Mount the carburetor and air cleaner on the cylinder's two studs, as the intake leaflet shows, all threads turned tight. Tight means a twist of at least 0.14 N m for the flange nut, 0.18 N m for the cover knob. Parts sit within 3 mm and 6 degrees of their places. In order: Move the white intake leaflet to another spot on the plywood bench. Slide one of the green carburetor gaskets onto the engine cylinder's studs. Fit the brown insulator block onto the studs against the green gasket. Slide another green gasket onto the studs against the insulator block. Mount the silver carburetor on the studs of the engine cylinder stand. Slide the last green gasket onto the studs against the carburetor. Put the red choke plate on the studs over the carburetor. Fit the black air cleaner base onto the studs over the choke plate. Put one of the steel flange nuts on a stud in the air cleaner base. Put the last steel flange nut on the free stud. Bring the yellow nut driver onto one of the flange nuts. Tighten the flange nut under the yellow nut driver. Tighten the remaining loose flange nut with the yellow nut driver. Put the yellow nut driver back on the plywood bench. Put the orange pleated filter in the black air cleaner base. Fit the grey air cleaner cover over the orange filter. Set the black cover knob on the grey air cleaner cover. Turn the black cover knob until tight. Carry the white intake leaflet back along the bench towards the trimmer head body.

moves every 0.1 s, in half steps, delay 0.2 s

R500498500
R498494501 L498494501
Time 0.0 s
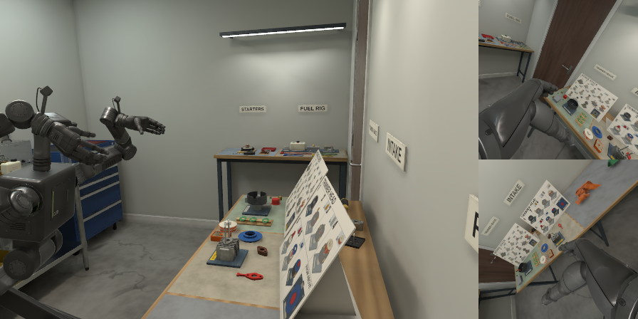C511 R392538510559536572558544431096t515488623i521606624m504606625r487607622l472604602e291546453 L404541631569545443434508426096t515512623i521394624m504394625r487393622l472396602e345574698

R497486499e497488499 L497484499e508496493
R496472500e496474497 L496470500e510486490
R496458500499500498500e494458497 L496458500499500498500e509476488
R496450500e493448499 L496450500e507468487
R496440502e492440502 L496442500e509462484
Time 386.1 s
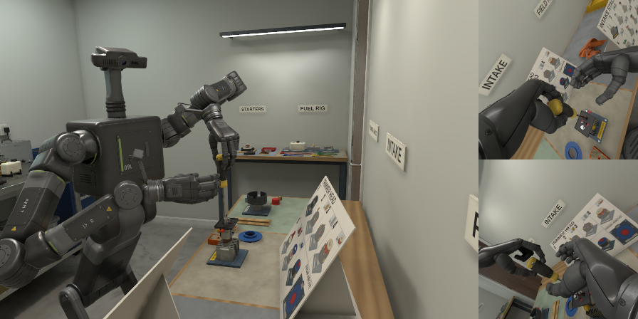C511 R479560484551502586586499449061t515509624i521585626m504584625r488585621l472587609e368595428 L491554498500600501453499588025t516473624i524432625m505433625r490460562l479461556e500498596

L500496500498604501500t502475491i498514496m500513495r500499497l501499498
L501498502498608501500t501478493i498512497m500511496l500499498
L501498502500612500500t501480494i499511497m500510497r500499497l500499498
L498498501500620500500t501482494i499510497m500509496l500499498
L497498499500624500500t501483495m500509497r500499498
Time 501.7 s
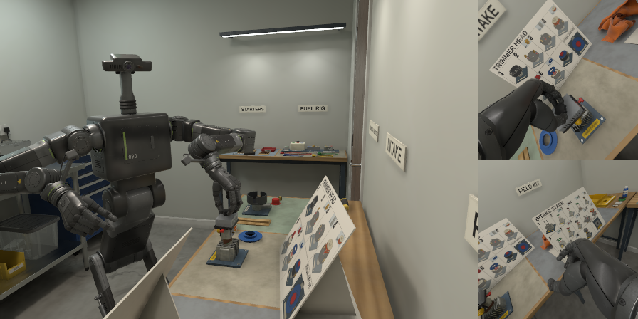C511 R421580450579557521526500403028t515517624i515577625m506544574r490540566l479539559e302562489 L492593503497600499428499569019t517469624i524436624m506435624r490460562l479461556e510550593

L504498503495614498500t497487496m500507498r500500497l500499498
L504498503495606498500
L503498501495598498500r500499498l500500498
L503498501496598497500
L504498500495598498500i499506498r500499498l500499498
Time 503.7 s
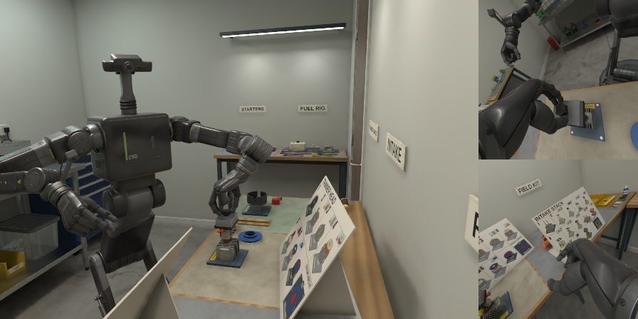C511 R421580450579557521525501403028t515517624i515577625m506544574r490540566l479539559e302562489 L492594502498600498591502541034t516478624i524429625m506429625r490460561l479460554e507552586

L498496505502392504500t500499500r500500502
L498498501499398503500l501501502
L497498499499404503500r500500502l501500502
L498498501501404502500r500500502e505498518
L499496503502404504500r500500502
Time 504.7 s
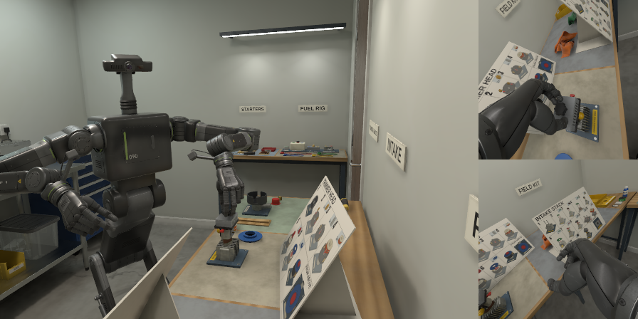C511 R421580450579557521526500403028t515517624i515577625m506544574r490540566l479539559e302562489 L492593503497600498447500585034t515478624i524429625m506429625r490460566l479461560e513550598

L501498502505372502500e447502395
L502498504504394500500t500495500m500505500e453488414
L500498504504438500500t500496500i500504500m499500500
L500498504t501501500m500499500e488480479
L502500504500498500500t501498499i499499500m500502499
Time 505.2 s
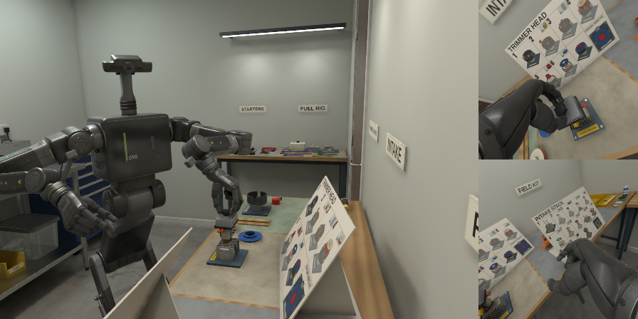C511 R421580450579557521525501403028t515517624i515577625m506544574r490540566l479539559e302562489 L492593503498600497401498514026t514474625i524433625m506433625r490460566l479461560e503549579

L502498504500524500500t501493499i499500500m500504499r500500498l500500499
L502498504499566498500t501489497i499502499m500506498r500500497l501500497
L501498502499604498500t501492498i500502499m500503499
L502498504496624497500t501491498m500504499r500500497
L502498504495628498500t501490498i500502500m500504499r500500497l500500497
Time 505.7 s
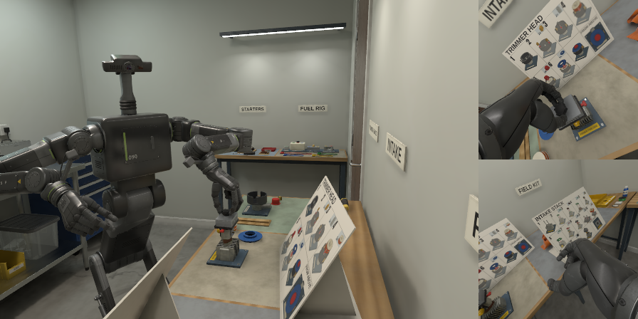C511 R421580450579557521526500403028t515517624i515577625m506544574r490540566l479539559e302562489 L492593503498600499416499554023t515473624i523435624m506435625r491460563l479461557e508548586

L501498502495624498500t500488497i499503499m500505498
L500498500495618498500t499487497i499505499m500506498r500500497
L500496500496608497500t499485496i499506498m500507497r499500497l500499498
L500496500496598500500l500499498
L500496500496596500500t501484496i499507499m500508498r500499498l500499498
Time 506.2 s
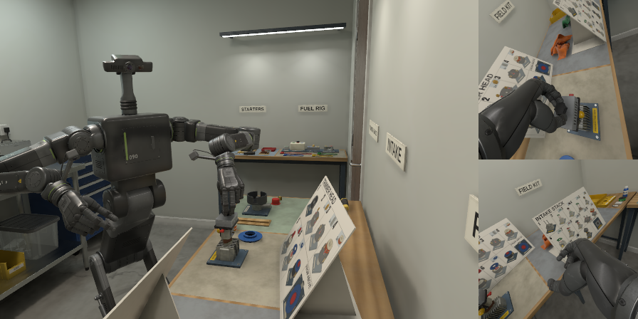C511 R421580450579557521526500403028t515517624i515577625m506544574r490540566l479539559e302562489 L492593503498600499487501599022t515472624i523435624m506435625r490460560l479461554e514549603

L500496500495596498500r500499498l500499498
L498496501496596497500e487512464
L496498502496600497500e481504444
L496498502496606497500i500508498m500508497r500499499l500499499
L496498502496614497500
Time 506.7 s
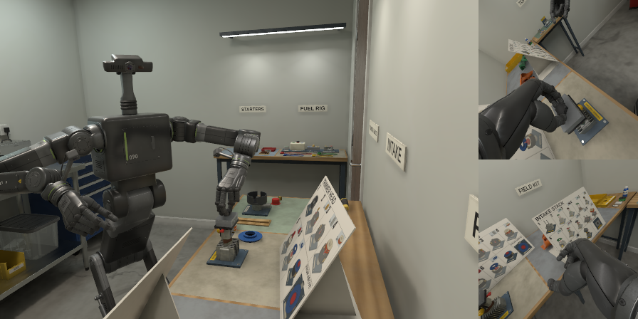C511 R421580450579557521525500403028t515517624i515577625m506544574r490540566l479539559e302562489 L493593503498600499560502580020t515471624i523435625m506436625r490459557l478459552e512552598

L496498505496620497500r500498499
L496496505497602499500t500486496m500506498
L497496506500560500500t501487496m500505498
Lt501488497i499506499m500504499
Lt501489497i499504499m500502499
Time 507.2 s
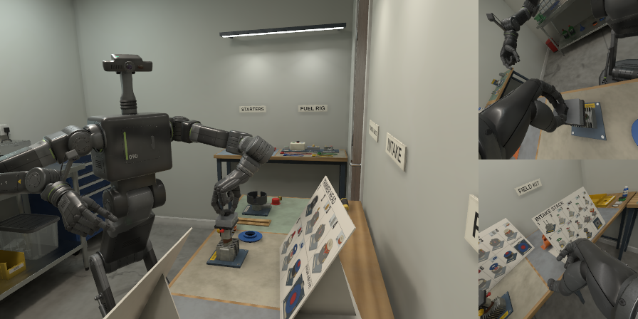C511 R421580450579557521525501403028t515517624i515577625m506544574r490540566l479539559e302562489 L493593502497600497599504513018t514471624i524436625m506439625r490457556l478458551e502550577

Lt501490498
L500498504500500500500t502492498i499503499m500501499
hold
hold
hold
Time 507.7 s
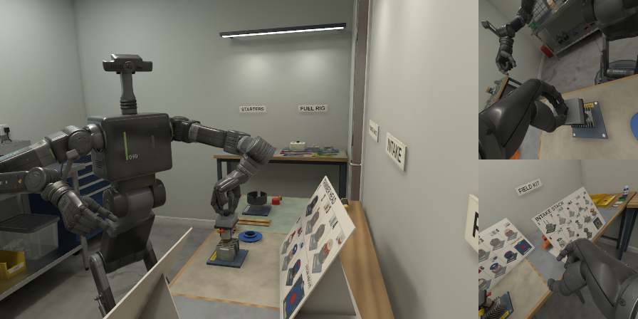C511 R421580450579557521526500403028t515517624i515577625m506544574r490540566l479539559e302562489 L493593502496600497599504511020t514471624i524435625m506438625r490457556l478458551e501550577

L499498503500500500500
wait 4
L498498505t501496499i500502499
L498498508501498497500t500501500i500499500m500499500
hold
Lt500501500i500498500m500498500
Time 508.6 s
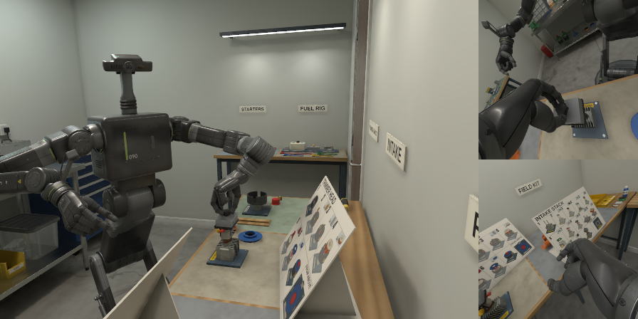C511 R421580450579557521525501403028t515517624i515577625m506544574r490540566l479539559e302562489 L492593502497600498599503512022t513473624i524435625m506437625r490457556l478458551e501550577

L500498504500496500500t501501500i500497500m500497500
L500498504500488500500t501503500i500496500m500496500
L500500504503450501500t501505500i500495500m500492500r500502503l500501501
L502500504503410501500t502505500r500502506l501502505
L503498505502386504500t502504500m501496500r500501505l500501504e555512609
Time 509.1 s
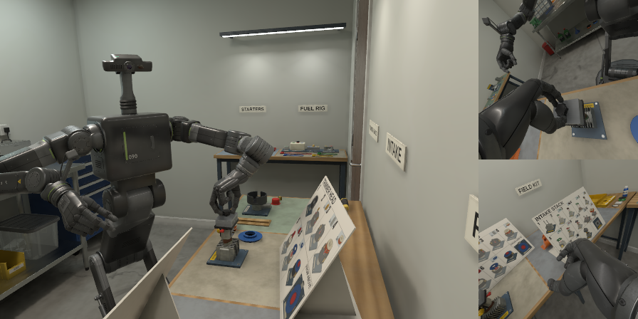C511 R421580450579557521526501403028t515517624i515577625m506544574r490540566l479539559e302562489 L492594502498600499595502531032t514477624i524430625m506431625r490458557l478459551e504551580

L501496506499382503500t501500500r500501503l500501503
L500496504502388504500r500500502l500500502
L496496502501398502500r500500502
L497496499501404502500r500500502
L496498502499406503500r500500502l500500502e506504524
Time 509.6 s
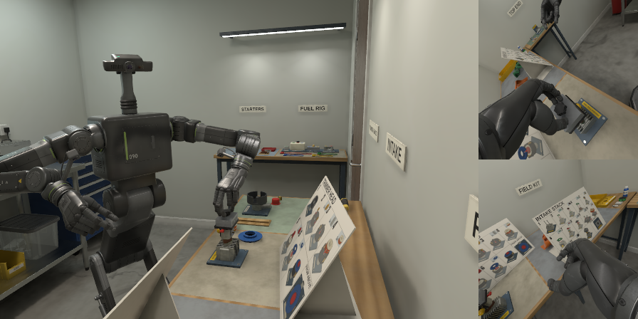C511 R421580450579557521526500403028t515517624i515577625m506544574r490540566l479539559e302562489 L492594503498600499536502593035t515478624i524428625m507428625r490459563l478460556e513551601

L501496502500404504500r500500502e498520505
L502498504502398504500r500500502
L503496501502392504500l501500501
L500498500503386501500r500500501l501500501
L500498500503378501500
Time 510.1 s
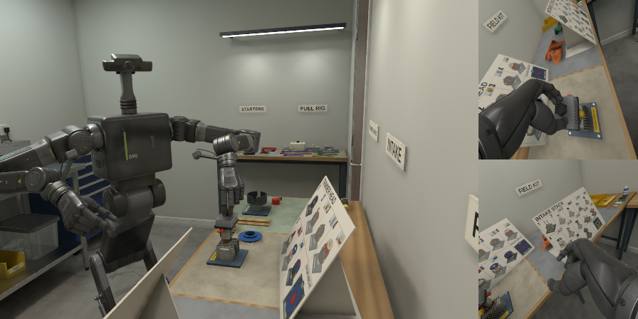C511 R421580450579557521526500403028t515517624i515577625m506544574r490540566l479539559e302562489 L492593503497600498465501594035t515478624i524428625m507428625r490459565l478460558e513552601

L501498502504374503500t500496500i500504500m500504500l500501501e459498404
L501498502504372503500t500495500
L502498504505390502500i500504500m500504500e451490411
L500498504504432500500t500496500i500504500m500504500
L501498506502474499500t500496500i500504500m500504500
